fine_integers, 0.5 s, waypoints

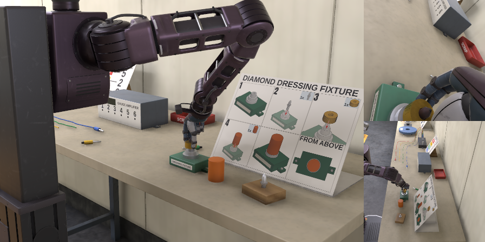R 415 -65 924, 0 0 -100, 50 87 0, 29, tips 12 19 104, 20 61 105, 6 61 105, -8 36 47, -18 35 43. Base. Camera -509 -935 1322, 69 68 -25, 70 -71 0
41520,-6480,92375,-8133,-30342,48,2879,1219,1938,10426,2040,6084,10532,555,6070,10514,-848,3593,4690,-1819,3477,4266,0,0,0

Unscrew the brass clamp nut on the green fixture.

41589,-6590,92350,-8242,-30265,32,4098,1211,1117,10454,2073,6814,10549,552,6781,10541,-895,3540,4732,-1819,3477,4366,19,-10,2
